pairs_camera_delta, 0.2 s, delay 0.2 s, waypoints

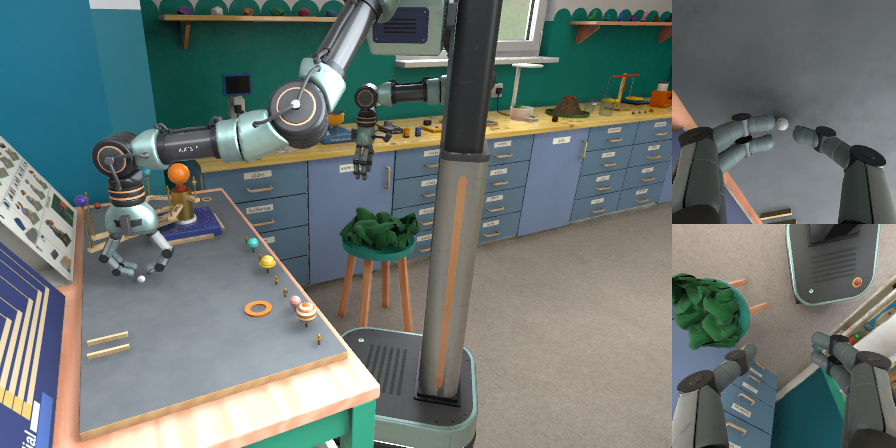R 92 -170 1505, 0 91 42, -35 39 -85, 60, tips 0 -39 146, 12 38 146, -12 38 146. L -374 95 903, -1 92 39, 99 -4 10, 17, tips 0 17 130, 12 -17 131, -12 -17 131. Base. Camera 477, 1 -92 -39

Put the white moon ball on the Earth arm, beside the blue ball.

R: position x=+0 y=+0 z=+1 rotation rx=+0.2 ry=+0.1 rz=-0.2 grip=+1 thumb thumb_x=+0 thumb_y=+0 thumb_z=+0 index index_x=+0 index_y=+1 index_z=+0 middle middle_x=+0 middle_y=+1 middle_z=+0 | L: position x=+1 y=+12 z=+5 rotation rx=+0.0 ry=+0.7 rz=+0.3 grip=-1 thumb thumb_x=+0 thumb_y=+0 thumb_z=+0 index index_x=+0 index_y=-1 index_z=+0 middle middle_x=+0 middle_y=+0 middle_z=+0 | base forward=+0 left=+0 turn_left=+0.0
